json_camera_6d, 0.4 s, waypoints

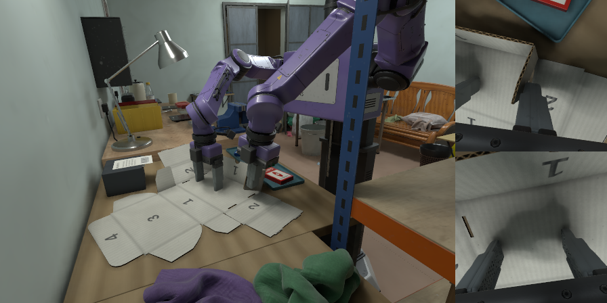R -58 91 729, 6 94 33, 68 21 -71, 80. L 66 80 630, -8 87 48, 68 40 -62, 0. Base. Camera 340, -6 -94 -33
{"right": {"position": [-0.058, 0.091, 0.729], "rotation": [0.733, -0.265, 0.627, 0.678, 0.207, -0.705], "gripper": 0.080}, "left": {"position": [0.066, 0.080, 0.630], "rotation": [0.730, -0.280, 0.624, 0.679, 0.400, -0.615], "gripper": 0.000}, "base": [0.000, 0.000, 0.000]}

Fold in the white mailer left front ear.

{"right": {"position": [-0.057, 0.102, 0.733], "rotation": [0.735, -0.259, 0.627, 0.676, 0.210, -0.706], "gripper": 0.080}, "left": {"position": [0.116, 0.099, 0.578], "rotation": [0.768, -0.257, 0.586, 0.639, 0.261, -0.724], "gripper": 0.040}, "base": [0.000, 0.000, -0.001]}
